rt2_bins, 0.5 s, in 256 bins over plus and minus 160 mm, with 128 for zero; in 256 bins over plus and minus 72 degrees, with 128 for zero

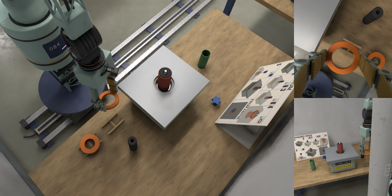R 587 -40 200, 12 -2 -99, 33 -94 6, 87. Camera 995 -232 1113, -29 30 -91, 72 69 0

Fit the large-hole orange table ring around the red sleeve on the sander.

0 159 185 194 129 132 127 140
